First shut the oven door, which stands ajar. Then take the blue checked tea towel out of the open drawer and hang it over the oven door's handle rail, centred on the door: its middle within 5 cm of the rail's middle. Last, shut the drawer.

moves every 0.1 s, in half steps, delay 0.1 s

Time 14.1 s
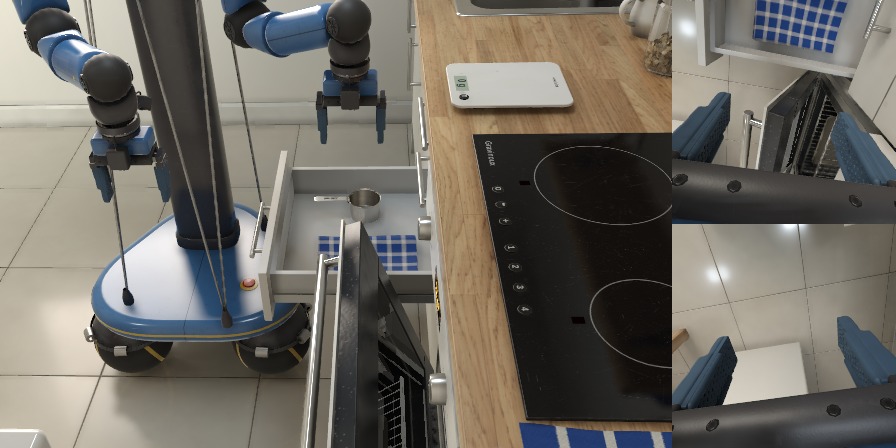C539 R403688505500600500600500495094e359639571 L498681536500600500600500495094e449647594

hold
E490495
E465484
E431469
E401456
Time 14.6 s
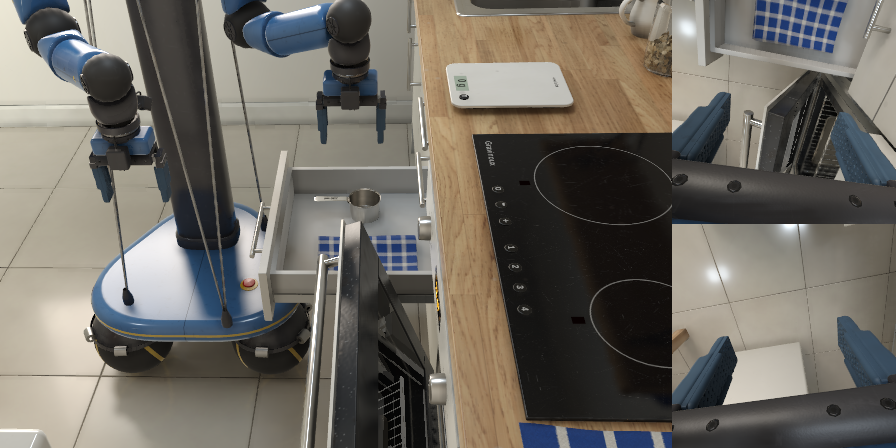C539 R403688505500600500600500495094e359639571 L498681536500600500600500495094e449647594

E385448
E388449
E410459
E444475
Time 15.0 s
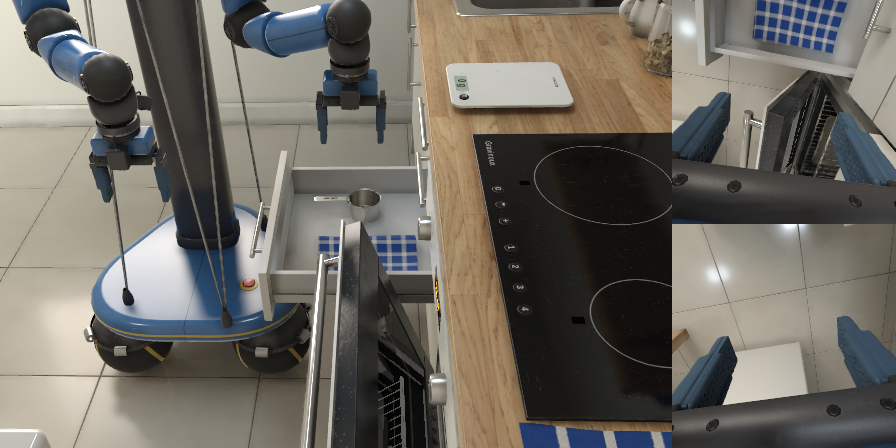C539 R403688505500600500600500495094e359639571 L498681536500600500600500495094e449647594

hold
hold
hold
hold
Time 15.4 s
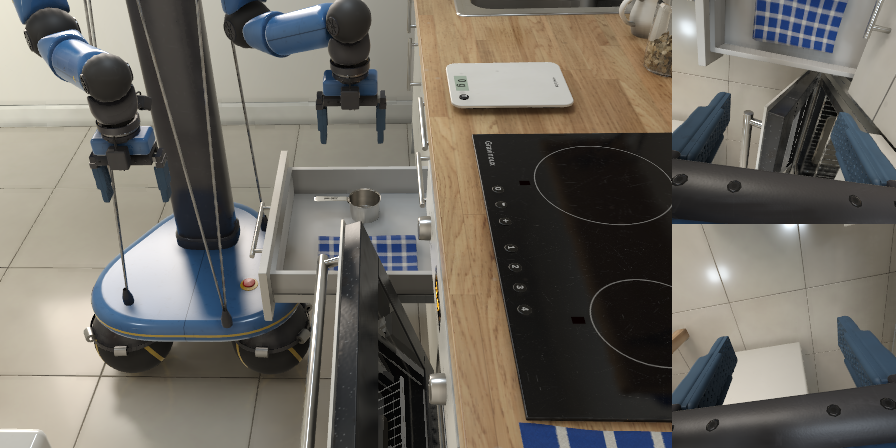C539 R403688505500600500600500495094e359639571 L498681536500600500600500495094e449647594

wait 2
L481514468500500496460
L462528433500500491460
L455532421499500488460
L456532419497500487500
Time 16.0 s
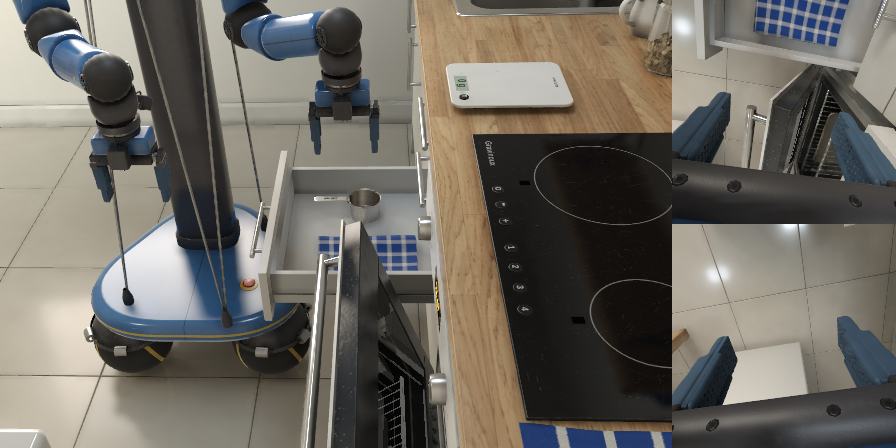C539 R403688505500600500600500495094e359638571 L493685527505600500600495495094e449646591

L455532421498500490460
L457530422498500490460
L457530422497500487460
L455532421497500487460
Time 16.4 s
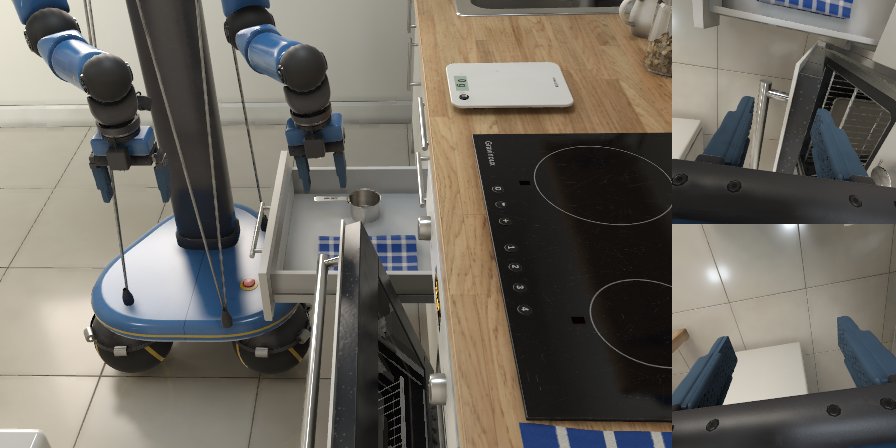C539 R403688505500600500600500495094e359638571 L483692509514599500599486495040e450645583

L455532421498502490467
L457530422498502490500
L456530424498500490500
L458528429498500490500
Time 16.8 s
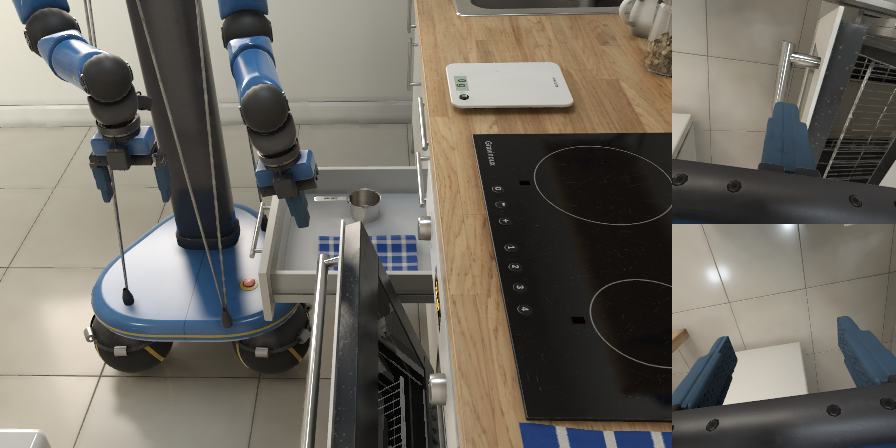C539 R403688505500600500600500495094e359638571 L473699492522597499597478495000e449642569

L475516456
hold
L500498500
hold
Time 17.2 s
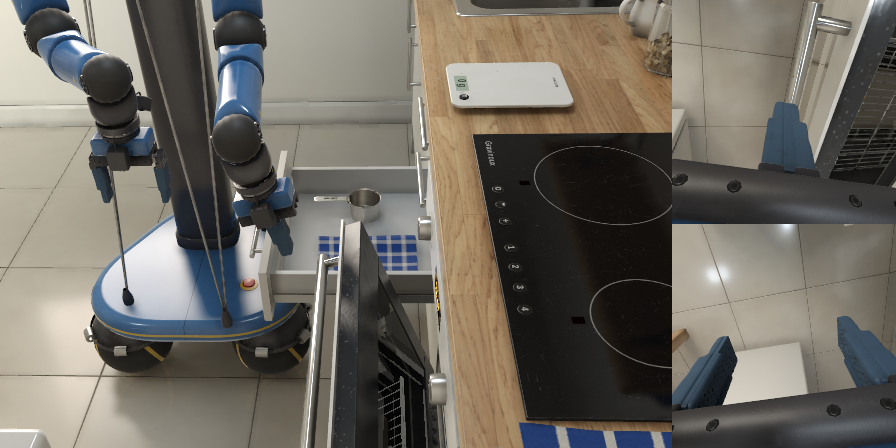C539 R403688505500600500600500495094e359638571 L469703484526597499597474495000e448641564

hold
hold
R500502500 L500502500
R500510500e500512500 L500510500e499512502
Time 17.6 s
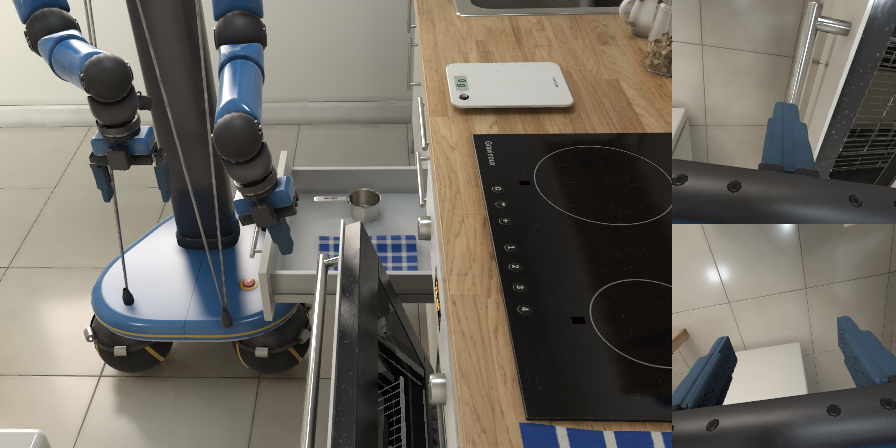C539 R403688505500600500600500495094e359638571 L469702484525597498597475495000e448641564

R499522502e500526500 L499524502e499526502
R500534500e500536500 L499534502e499536502
R500544500e500540500 L500544500e500540500
R500554500e499542502 L500552500e501540498
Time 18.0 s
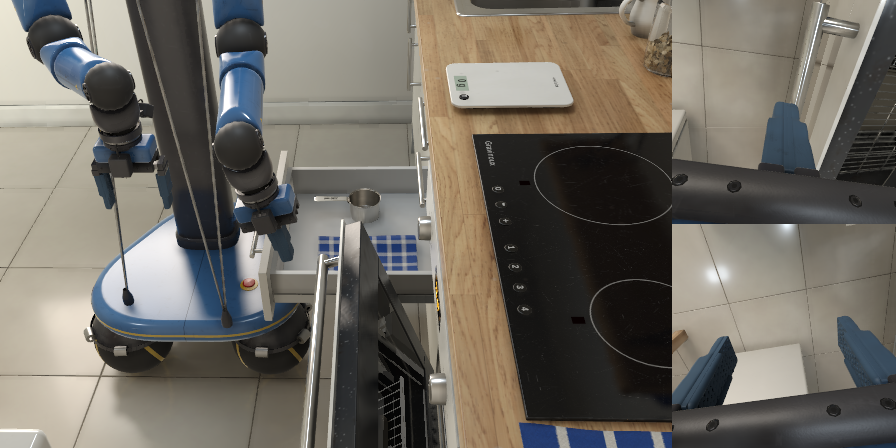C539 R403694505500600500600500495094e359646571 L469709484525597498597475495000e448648564

R500548500e499540502 L500548500e500540500
R500540500e500540500 L500540500e500540500
R500538500e500540500 L500538500e500540500
R500536500e500540500 L500536500e500540500
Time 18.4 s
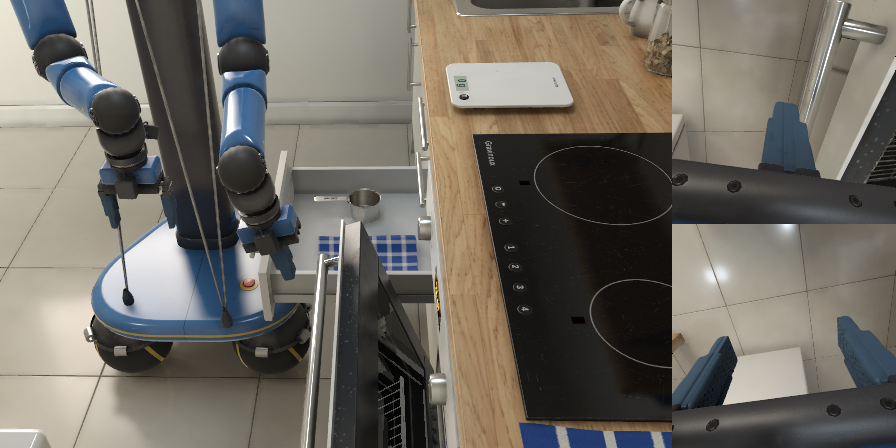C539 R403705505500600500600500495094e359655571 L469719484525597499597475495000e448657564

R500536500e500540500 L500536500e500540500
R500538500e500540500 L500538500e500540500
R499540502e500540500 L500540500e500540500
R499538502e500540500 L500538500e500540500
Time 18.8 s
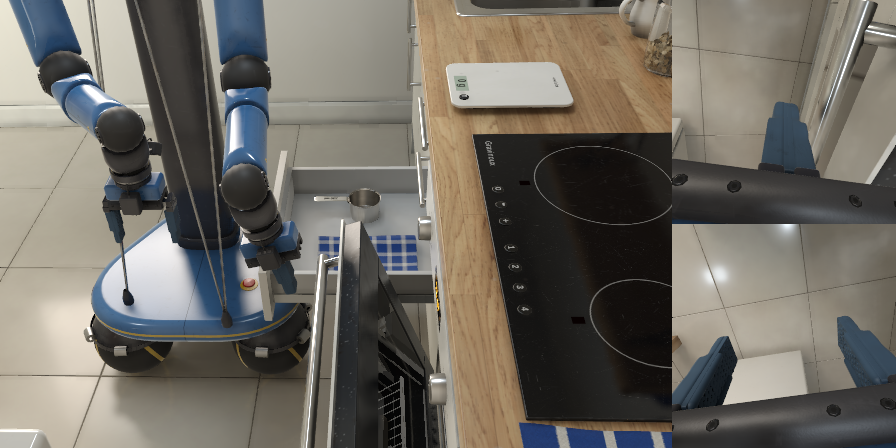C539 R403713505500600500600500495094e359664571 L469728484525597499597475495000e448666564

R500540500e500540500 L500538500e500540500
R500538500e500540500 L500538500e500540500
R500538500e500540500 L500538500e500540500
R500538500e500540500 L500538500e500540500
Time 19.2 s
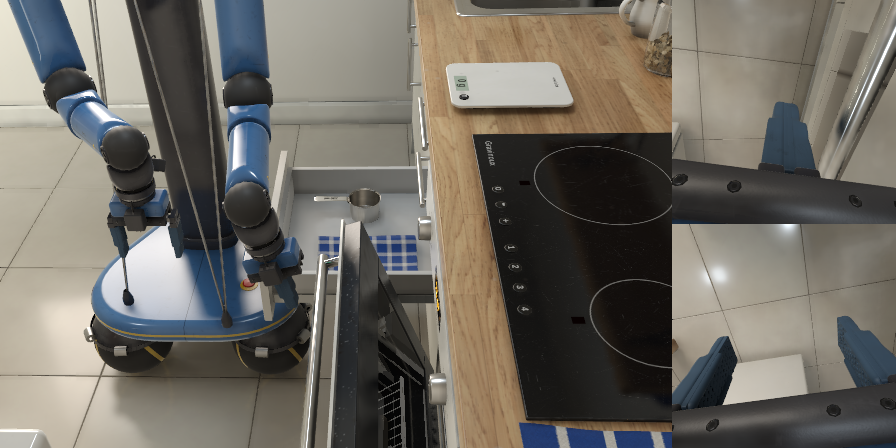C539 R403722505500600500600500495094e359673571 L469737484525597498597475495000e448675564

R500534500e500540500 L500534500e499540502
R500524500e501536498 L500524500e499538502
R500510500e501520498 L500512500e499522502
hold
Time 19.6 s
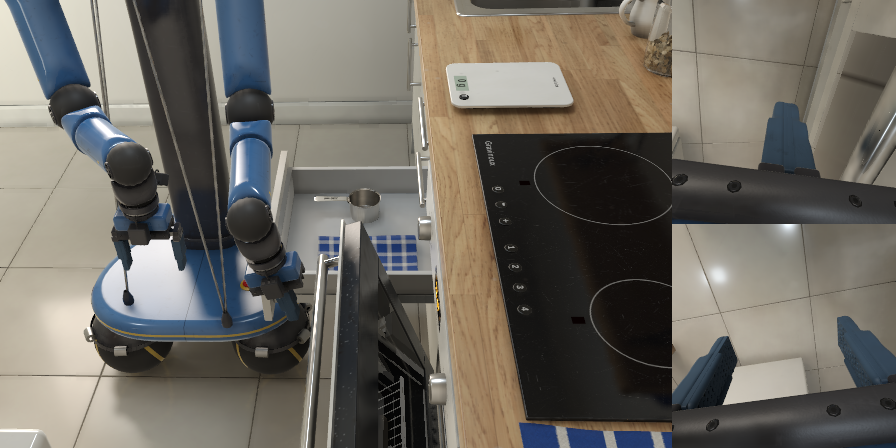C539 R403729505500600500600500495094e359680571 L469744484525597498597475495000e448682564

hold
hold
hold
L520486501
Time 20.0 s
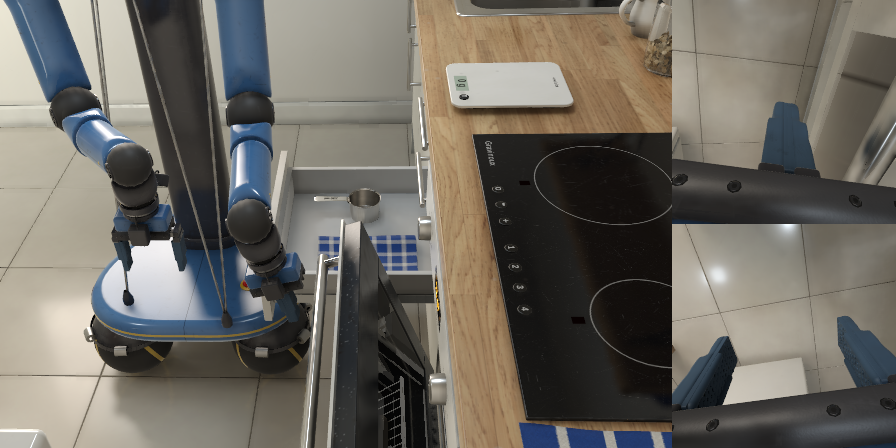C539 R403728505500600500600500495094e359680571 L469744484525597498597475495000e448682564

L542472501501500498500
L549468500
L552470500
L559470499
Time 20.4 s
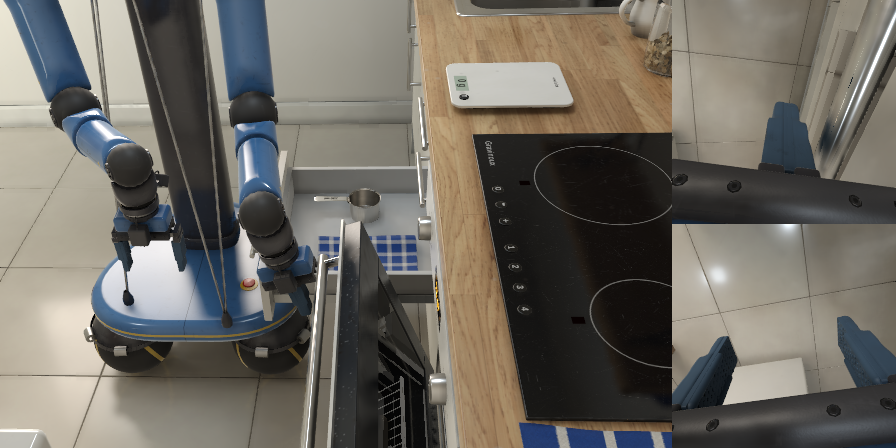C539 R403729505500600500600500495094e359680571 L477738484526597499596474494000e451681564

L573466497
L579468495
R502500501 L579472495
L579476495
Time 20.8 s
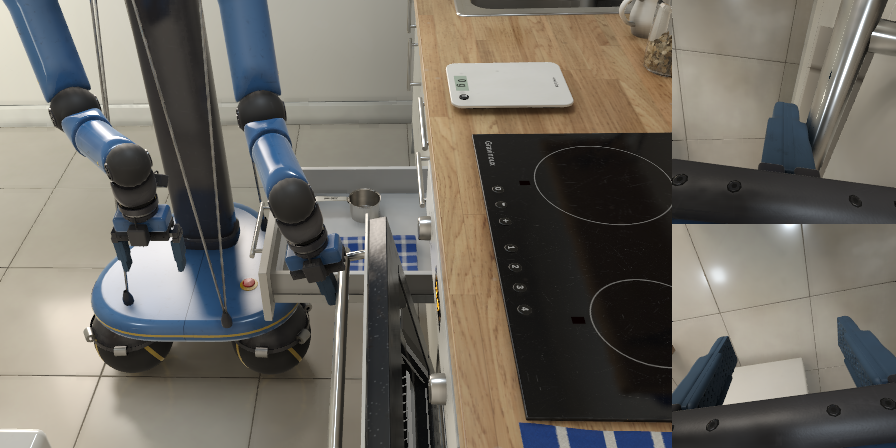C539 R403729505500600500600500495094e359680571 L492731483526597499596474495000e456679560

L576482496
L560486497
L544490498
R500500500 L537492499
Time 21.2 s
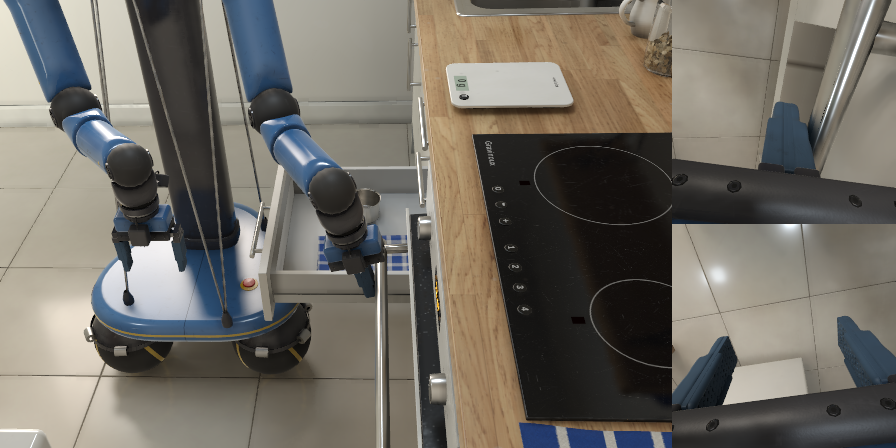C539 R403729505500600500600500495094e359680571 L507728482526597499596474495000e462677557

L532494499
L519496498
hold
hold
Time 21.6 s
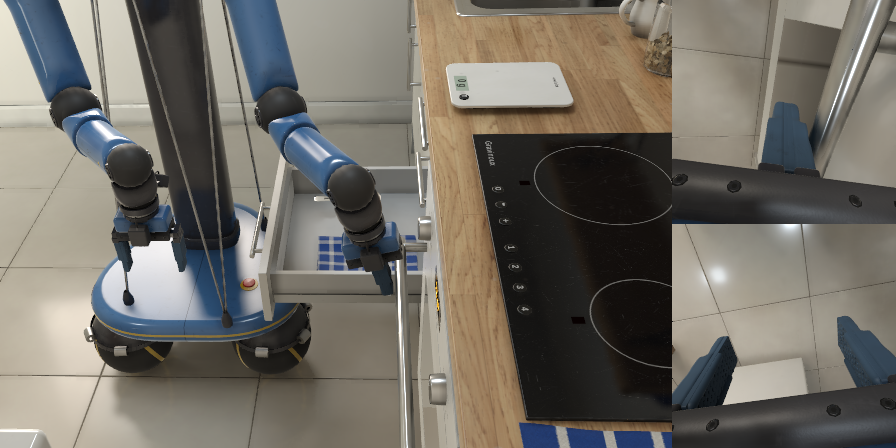C539 R403729505500600500600500495094e359680571 L512727482526597499596474494000e464676556

hold
L483500516496484503540
L468500531492470503540
L463500537492468503540
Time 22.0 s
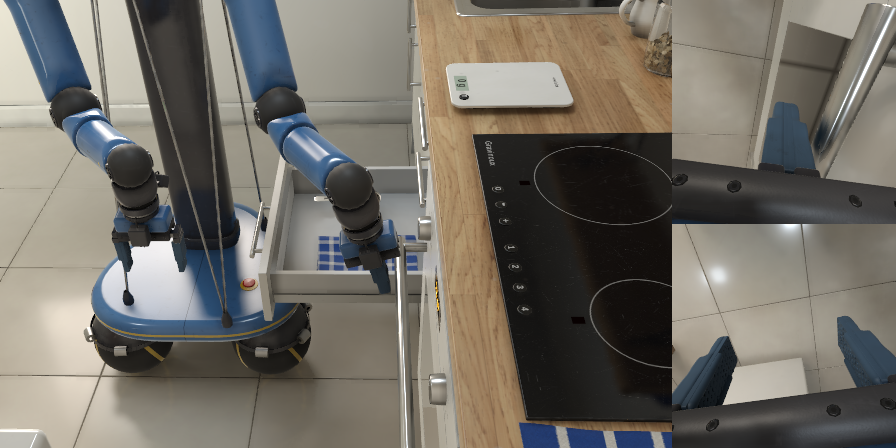C539 R403729505500600500600500495094e359680571 L509727485525597499597475506000e462678559

R499498502 L463498537493468505540
L465500538493466505540
L466502536493466505540
L469504538493468505540
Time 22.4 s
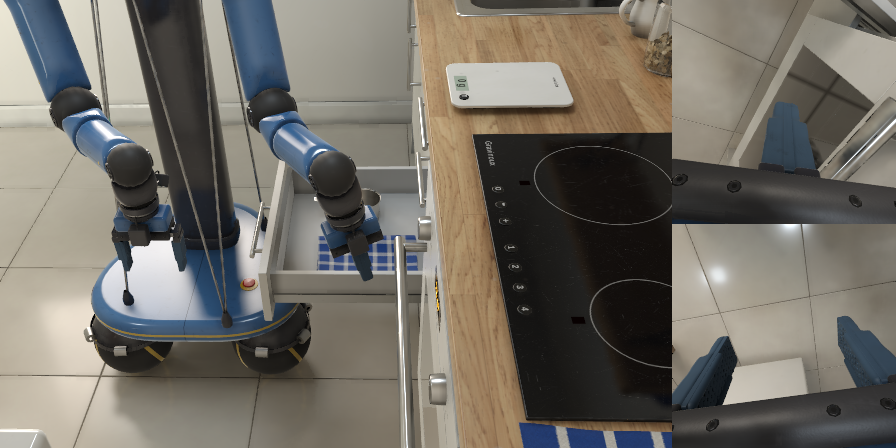C539 R403729505500600500600500495094e359680571 L501727494522598499592480532002e458682567

L474504543495468504540
L479506545497466505540
L481508546496466507540
R500500500 L482510549496466507500
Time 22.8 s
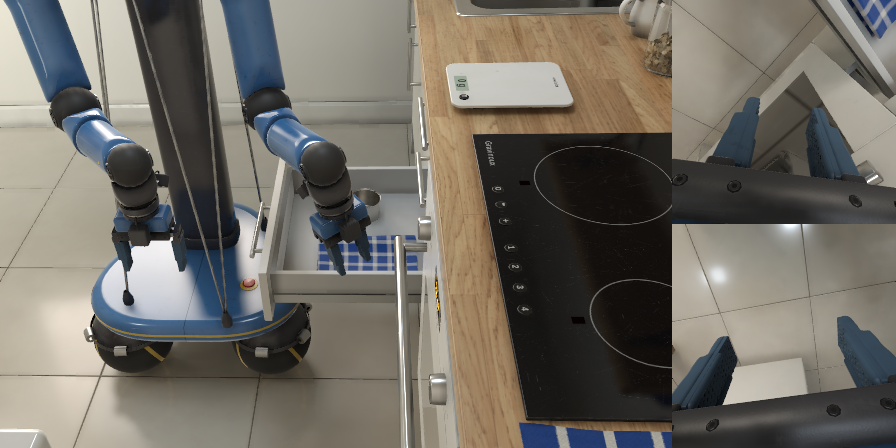C539 R403729505500600500600500495094e359680571 L496728504518598500582485555059e455685576

L482510549497466505500
L482508549497468505500
L483508547497468505500
L483508547497466505500
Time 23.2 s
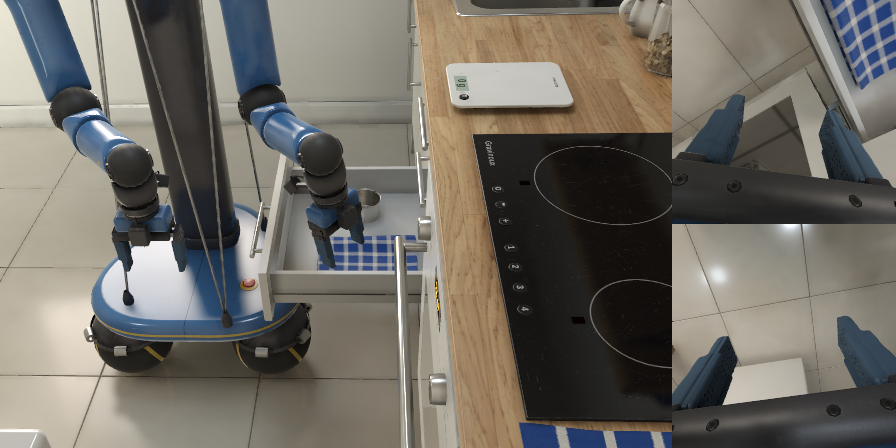C539 R403729505500600500600500495094e359680571 L492730514513599502565490575071e451687585

L482508549497466505500
L482510549496468507500
L482510549496468507500
L483508547499466506500
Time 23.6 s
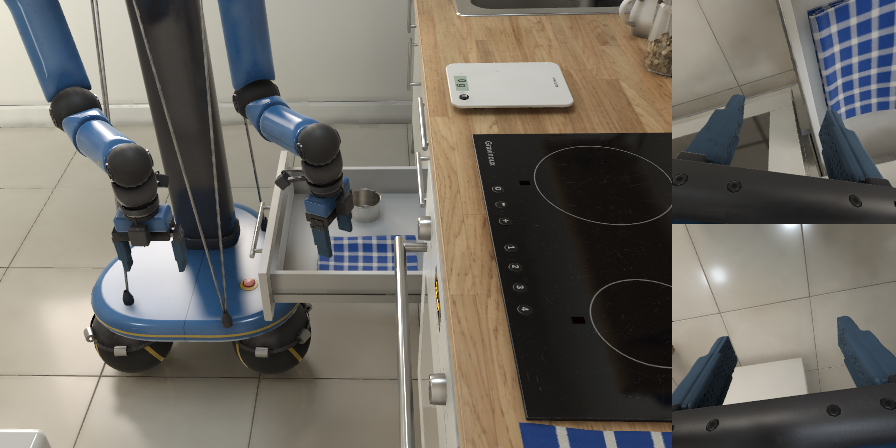C539 R403729505500600500600500495094e359680571 L488732525508600502544495589071e447688594

L483508547499466506500
L483510547497466505500
L481510546497466505500
L483508547497468505500
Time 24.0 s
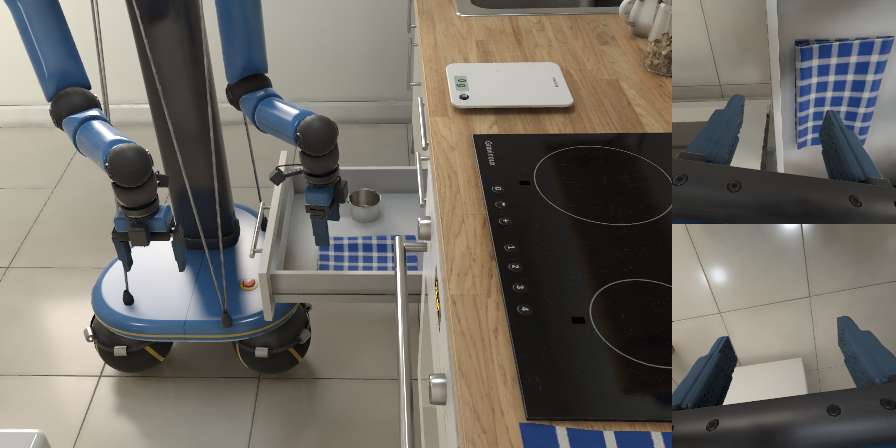C539 R403729505500600500600500495094e359680571 L484734536503600502519498598071e442688603

L483506545497470505500
L489504526498482504500
L496502507
L500500500500500500500
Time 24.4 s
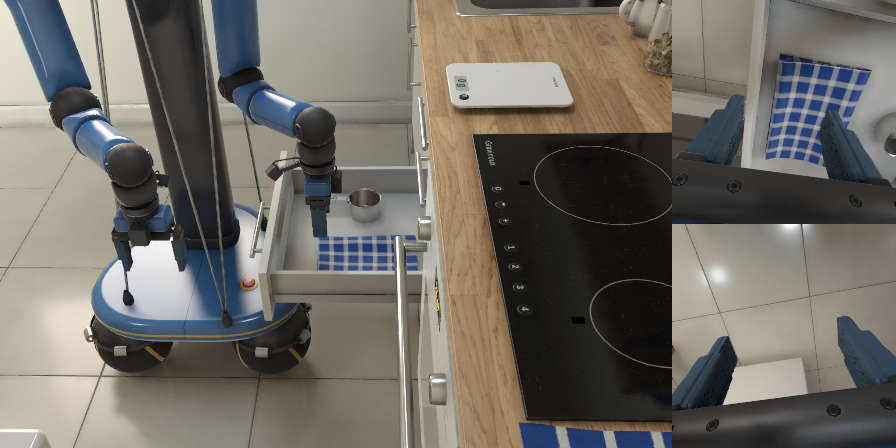C539 R403729505500600500600500495094e359680571 L481735542500600500505500600071e438687608

L500500500
L505504503
L528528512
L550554521
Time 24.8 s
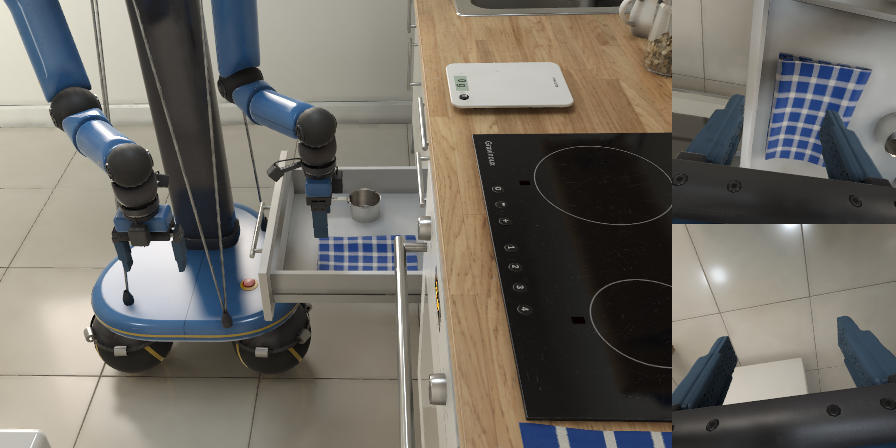C539 R403729505500600500600500495094e359680571 L484738543500600500505500600071e438687608

L560564524
L561564525
L561564525
L558564523
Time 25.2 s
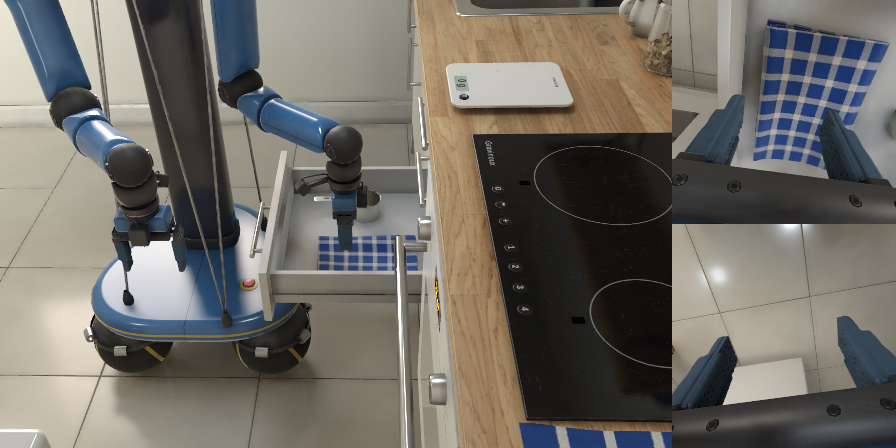C539 R403729505500600500600500495094e359680571 L497753548500600500505500600071e439687603

L544558516
L528554512
L515550506
L507548504
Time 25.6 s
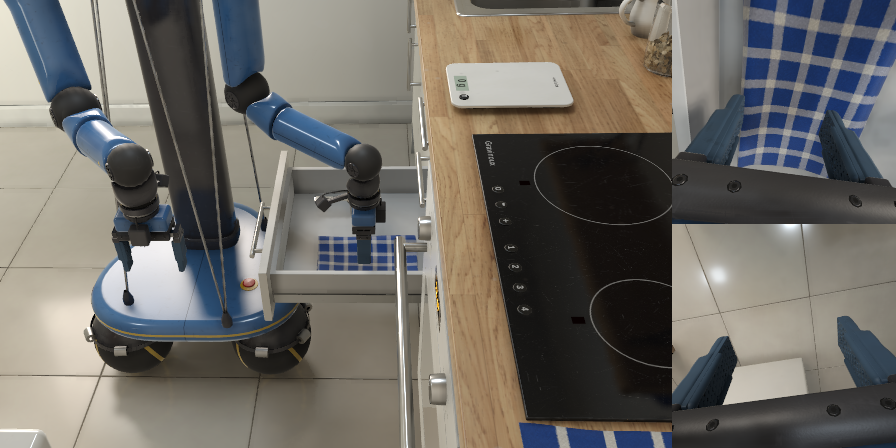C539 R403729505500600500600500495094e359680571 L504765551500600500505500600071e443688599

L504544502
L500542500
L500526500
hold
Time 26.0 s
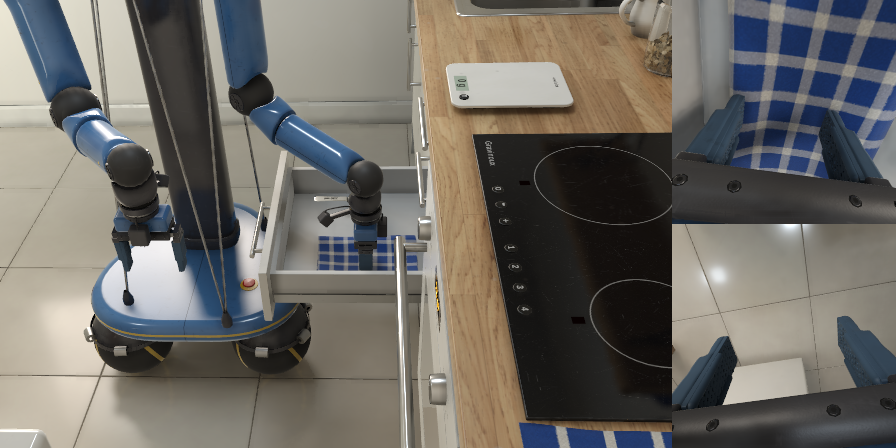C539 R403729505500600500600500495094e359680571 L505774551500600500505500600070e445688597

hold
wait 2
L500504500
L500508500
L500510500
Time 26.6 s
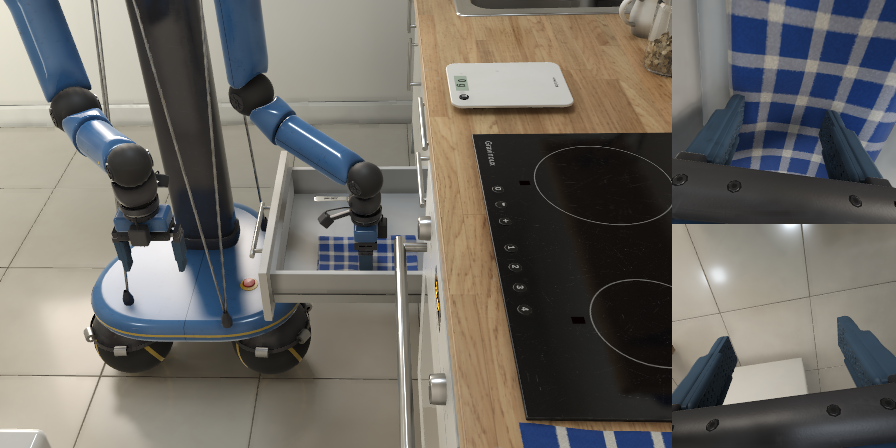C539 R403729505500600500600500495094e359680571 L505774551500600500505500600070e445688597

L500512500
L500500500500500500500
hold
hold
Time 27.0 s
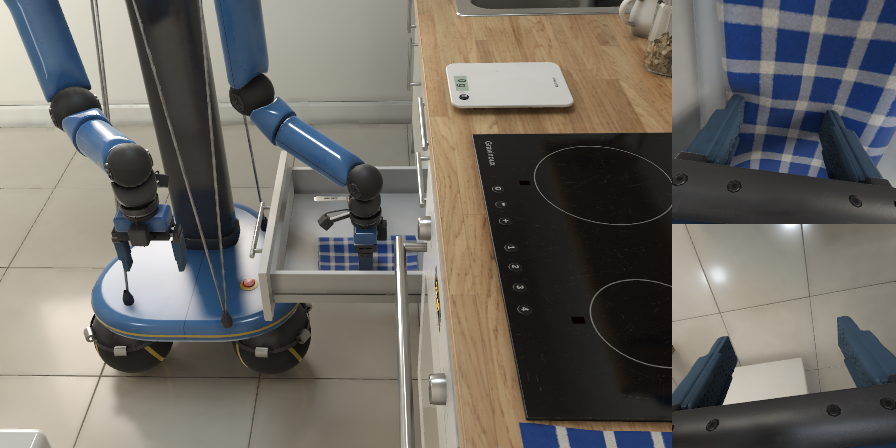C539 R403729505500600500600500495094e359680571 L505774551500600499506501600070e445688597

hold
hold
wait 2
L500502500
L499506502502500501490
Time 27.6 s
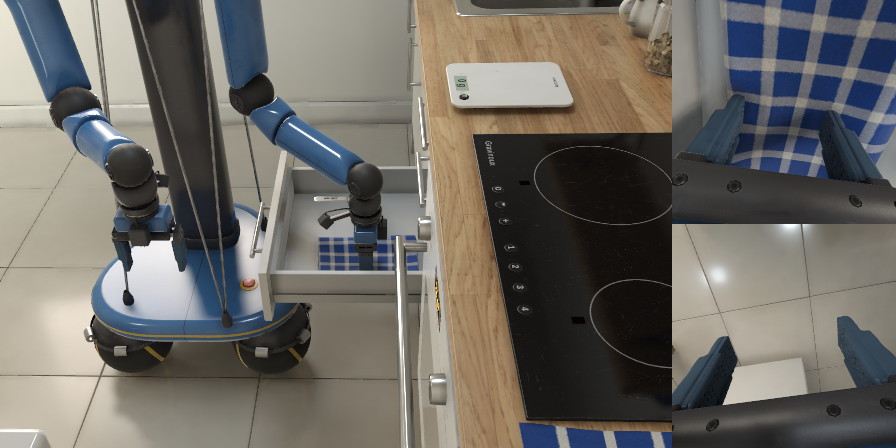C539 R403729505500600500600500495094e359680571 L505774551500600500505500600070e445688597

L499506502
hold
hold
L500502500500500500489
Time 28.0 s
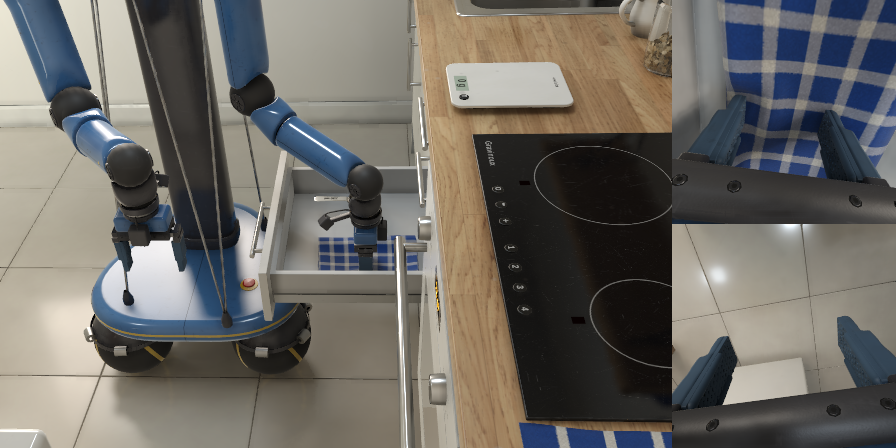C539 R403729505500600500600500495094e359680571 L504775551500600500505500600061e446688597

hold
L500502500500500500490
hold
L500502500500500500490
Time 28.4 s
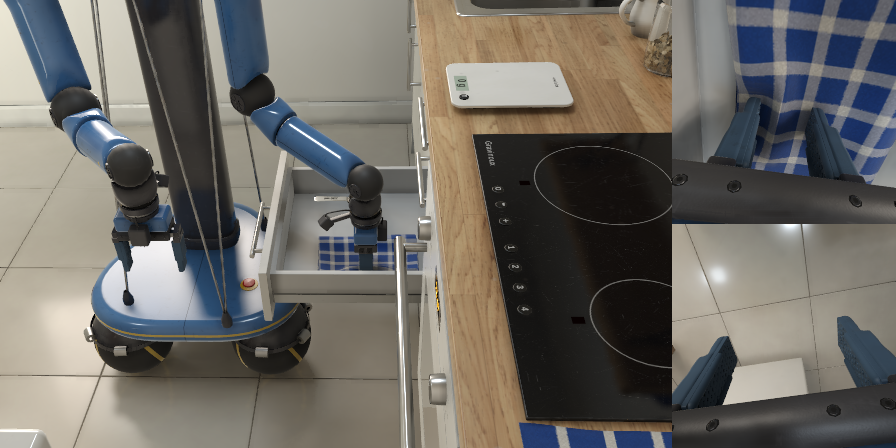C539 R403729505500600500600500495094e359680571 L504776551500600500505500600040e446688597

L499504502
L499504502501500498490
hold
L500504500
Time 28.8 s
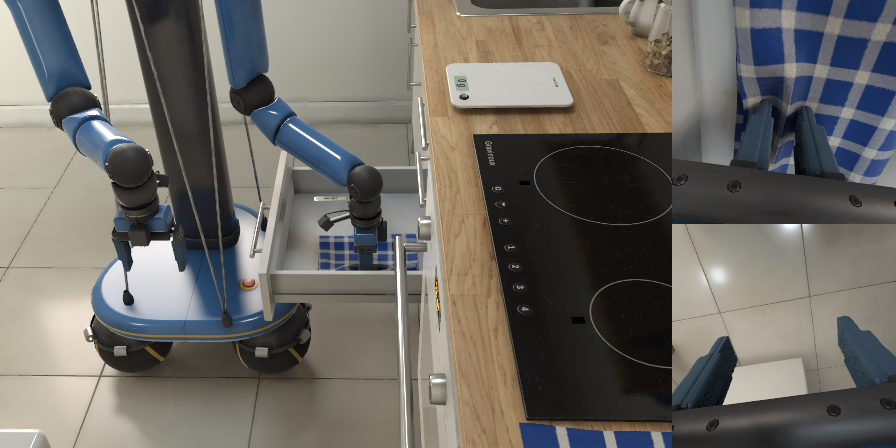C539 R403729505500600500600500495094e359680571 L504776551501600500505500600021e445688597

hold
L500504500
L500506500
hold
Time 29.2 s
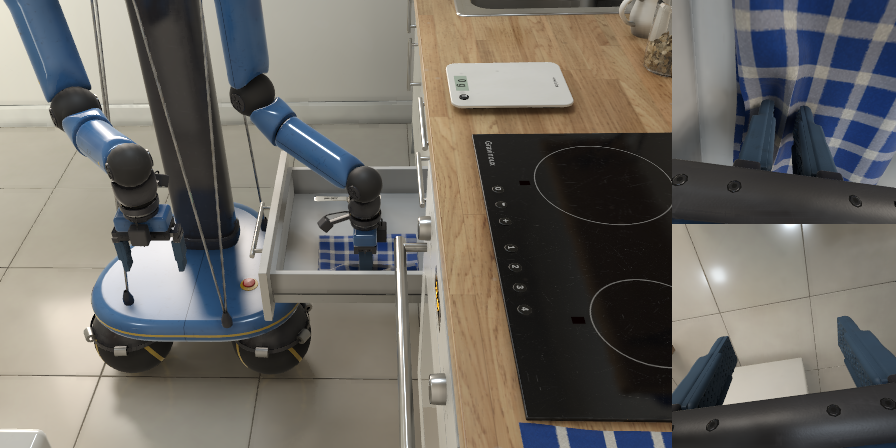C539 R403729505500600500600500495094e359680571 L504777551501600500506500600021e446688597

hold
L499506502
L499508502
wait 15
L500508500
hold
L499508502502500501500
hold
L500506500
hold
hold
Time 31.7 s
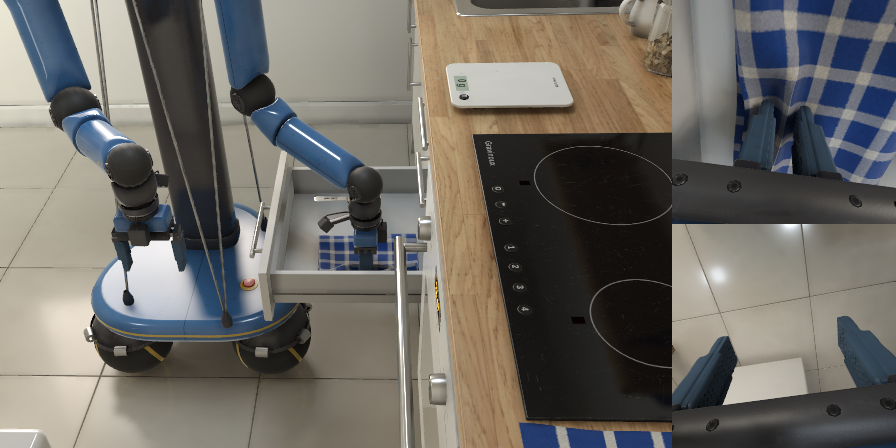C539 R403729505500600500600500495094e359680571 L505777551500600500506500600021e446688597

hold
L499508502
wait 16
L499506502500500500490
hold
L500508500
hold
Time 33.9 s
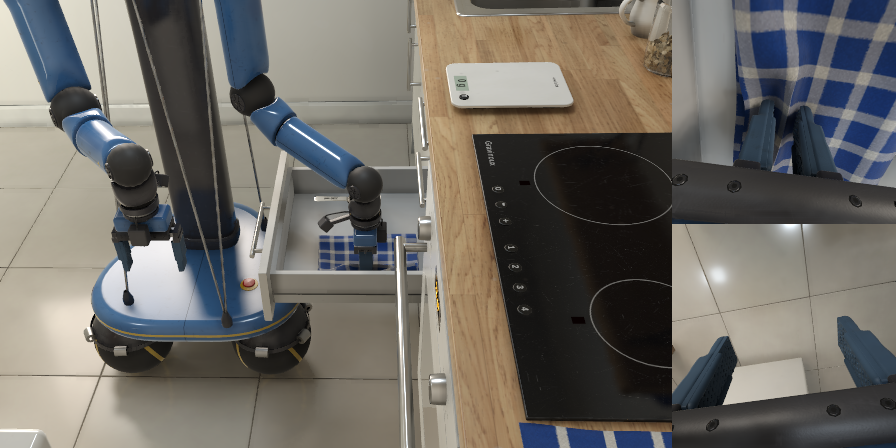C539 R403729505500600500600500495094e359680571 L505777551501600499506501600011e446688597

L499508502502500501497
hold
L499508502502500501492
hold
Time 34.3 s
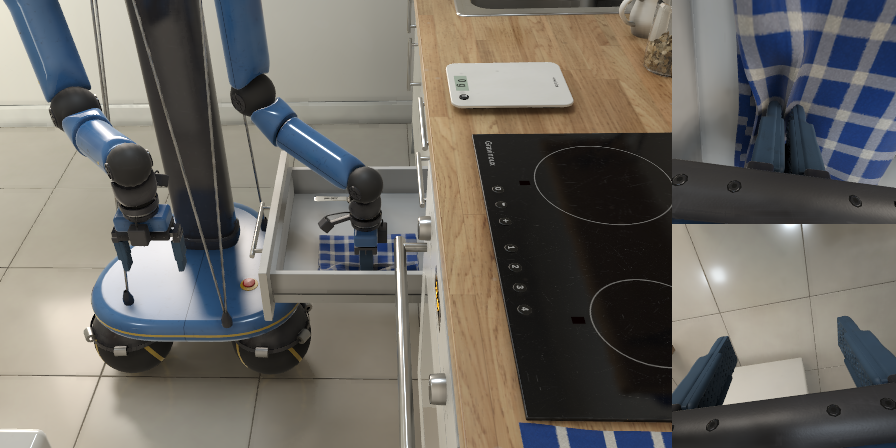C539 R403729505500600500600500495094e359680571 L505777551500600500506500600005e446688596

L498508504
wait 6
L500470500
L499438497
L499422493498500499500
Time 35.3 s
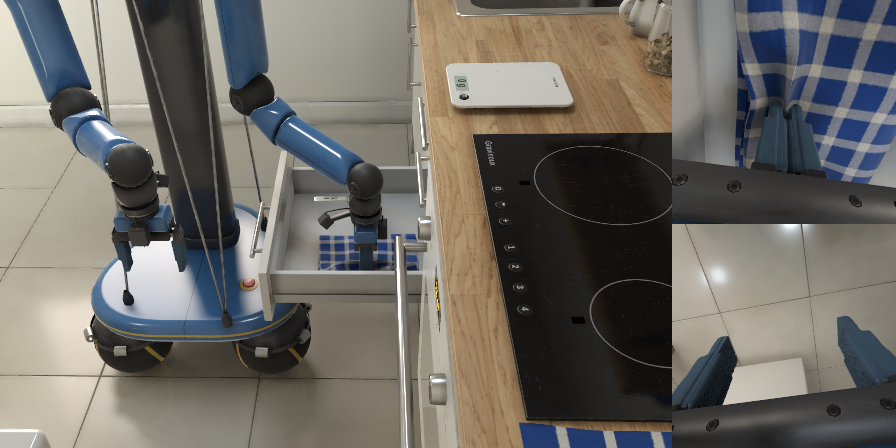C539 R403729505500600500600500495094e359680571 L505770551500600500506500600005e444688598

L500416491496502498500
L501410485494504495500
L505406478490506493500
L506402471487508491500
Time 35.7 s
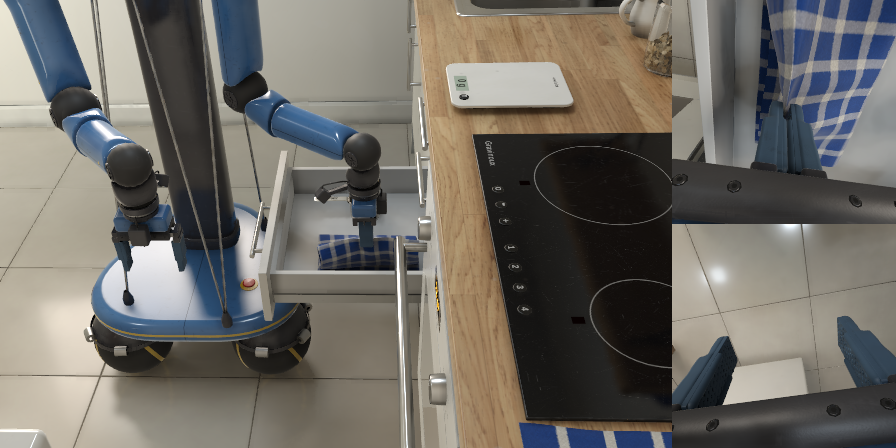C539 R403729505500600500600500495094e359680571 L505751547504600495508505600005e441688601

L507398465485510490500
L508394463484510487500
L506394462482512486500
L503402459483514485500
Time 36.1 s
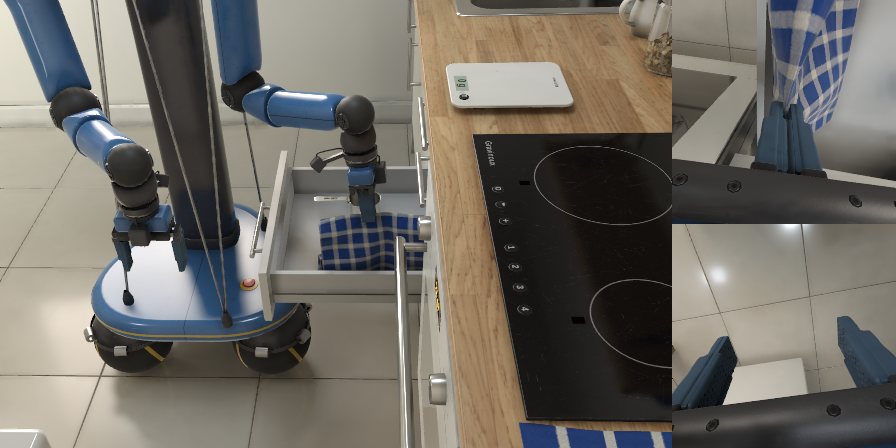C539 R403729505500600500600500495094e359680571 L506728540512598482517515597005e440688602

L502408456485514481500
L496416451489516478500
L492424444490518475500
L488430440492520471500
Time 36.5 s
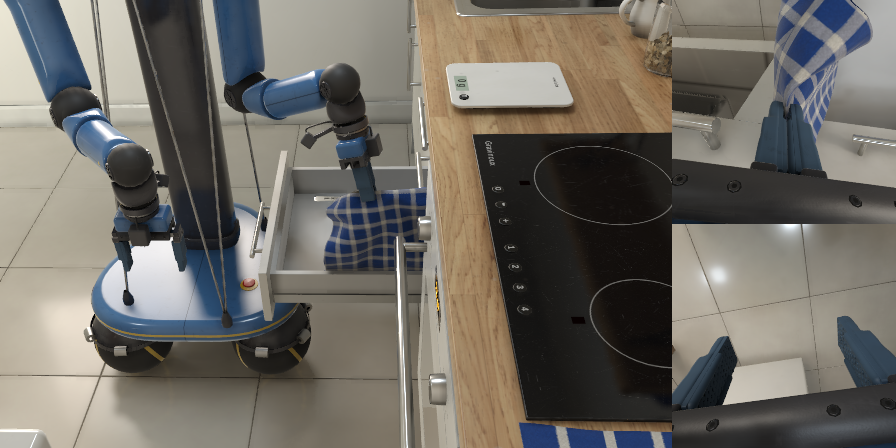C539 R403729505500600500600500495094e359680571 L506709529526592472532520593005e443688600

L486432439490520470500
L486430439490520470500
L487430442493522470500
L487432442495522470500
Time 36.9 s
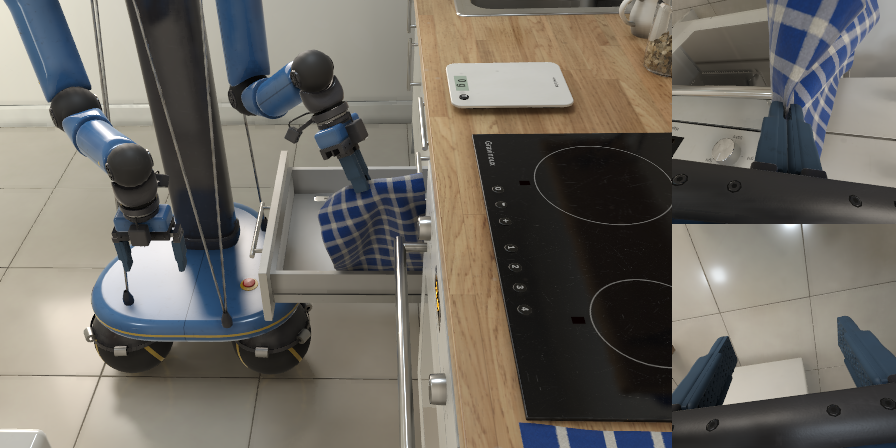C539 R403729505500600500600500495094e359680571 L503693515541583461550515585005e446688597

L488434440498520472500
L490438441506518471500
L492442442512518472500
L493444443515518474500
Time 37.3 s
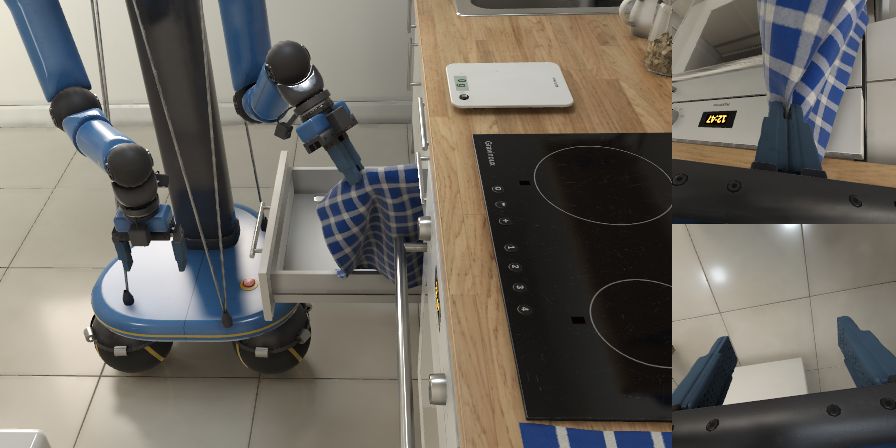C539 R403729505500600500600500495094e359680571 L500679502552574458564500577005e450687585

L495446444520518474500
L495446444520518474500
L495446444520516474500
L494446445520516474500
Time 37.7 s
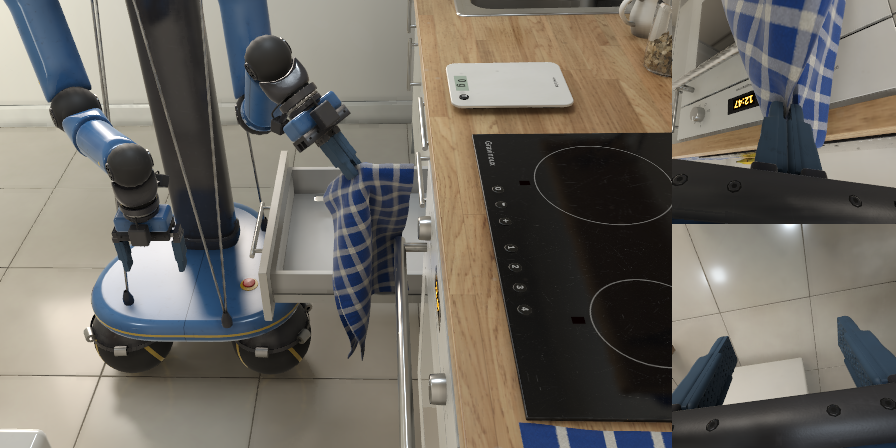C539 R403729505500600500600500495094e359680571 L499667489561569461571475566005e452683568

L495444444520518474500
L498444443522516475500
L501446440522514475500
L509448430523514476500
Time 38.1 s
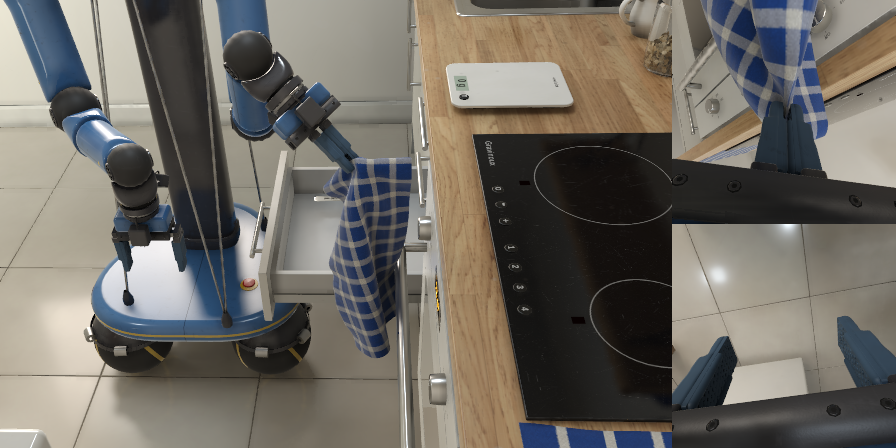C539 R403729505500600500600500495094e359680571 L499655476569563465571452551005e451676552

L517448423527512478500
L524448418528510481500
L531450417529508483500
L538454421527506482500
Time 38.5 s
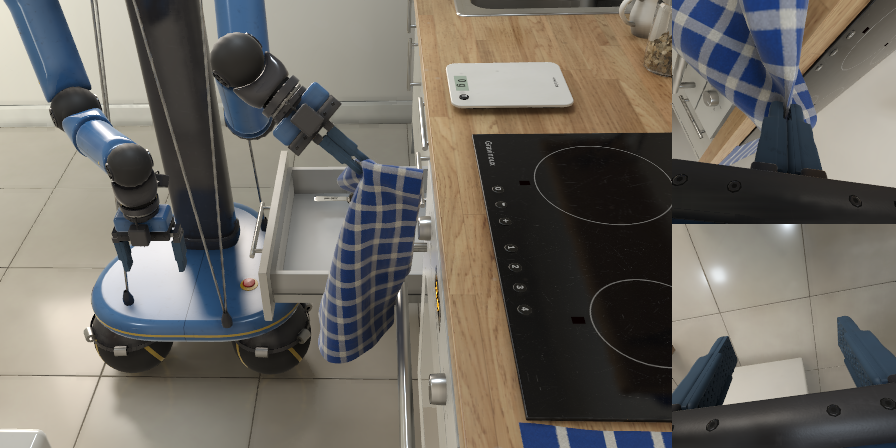C539 R403729505500600500600500495094e359680571 L504644458576559473565432533005e453662534

L545460429524506483500
L561472446521504486500
L576484465515502488500
L591496481512500490500
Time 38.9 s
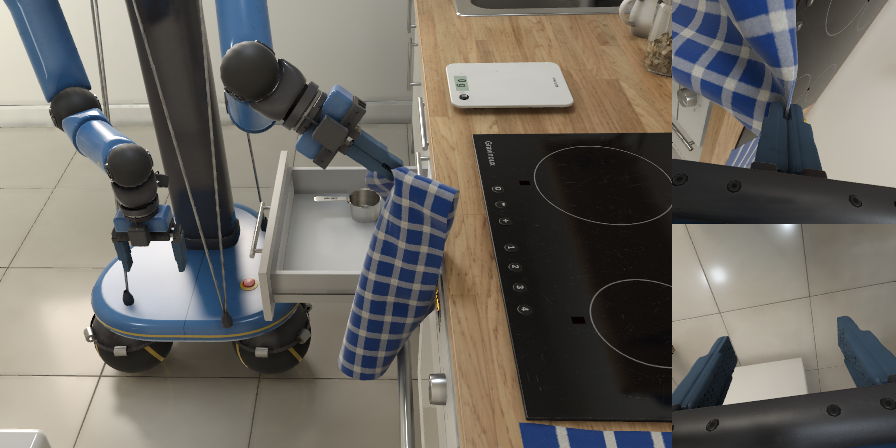C539 R403729505500600500600500495094e359680571 L517638446582554481558421519005e458649523

L599502490509500491500
L600504493506500492500
L599504495506498492500
L592508496505498494500
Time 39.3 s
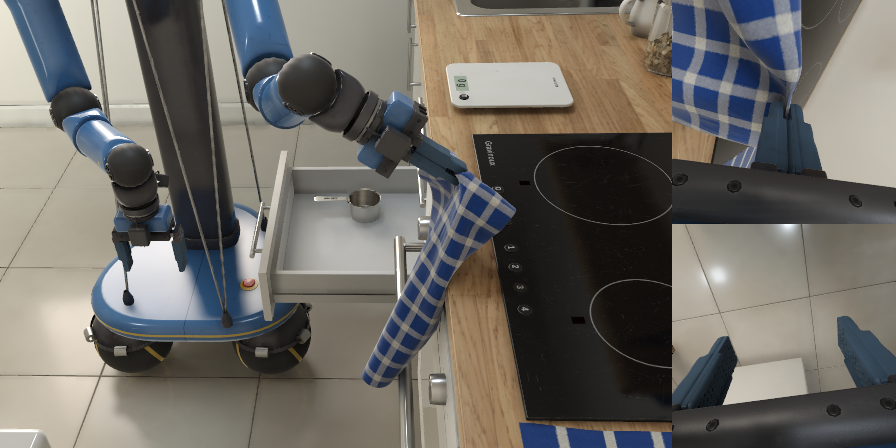C539 R403729505500600500600500495094e359680571 L539638443585551485552416514005e468642521

L585510496
L581510496501500498500
L578512497501500498500
L572514499
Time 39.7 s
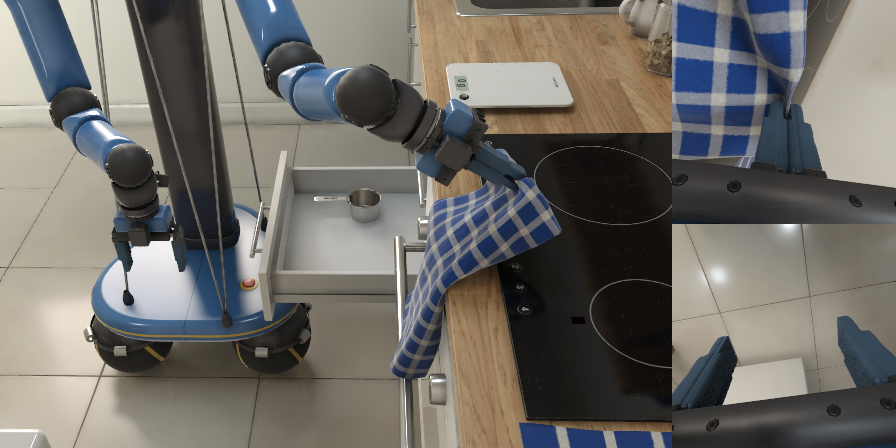C539 R403729505500600500600500495094e359680571 L557641442586549487551415513005e477635521

L565512500
L540506500
hold
L500498500
